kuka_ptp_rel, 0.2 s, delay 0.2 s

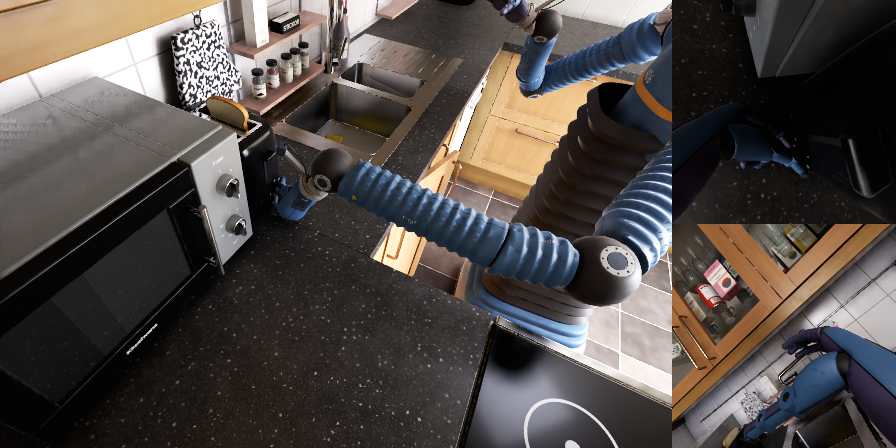R joints 35 30 -39 143 -18 -56 130, 567 -7 364, 52 84 14, 77 -54 33, 116, tips 15 -27 139, 23 111 142, 6 111 142, -11 111 137. L joints 48 62 -41 76 71 -58 118, 868 639 37, 65 -61 -46, -11 -67 73, 19, tips 16 -16 145, 15 -62 142, 6 -36 80, -9 -31 70. Torso joints 403. Camera 504 1209 645, 23 -64 -73, -91 -40 6

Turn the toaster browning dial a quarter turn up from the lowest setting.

L: PTP_REL {A1 0.03, A2 -0.06, A3 0.00, A4 -0.05, A5 -0.02, A6 -0.02, A7 -0.03}
L: GRIP(7.8)
L: SET_thumb({thumb_x 0.0, thumb_y -8.7, thumb_z 1.0})
L: SET_index({index_x 1.0, index_y 7.2, index_z -2.4})
L: SET_middle({middle_x 0.9, middle_y -0.3, middle_z -5.0})
L: SET_ring({ring_x 0.0, ring_y -1.0, ring_z -4.3})
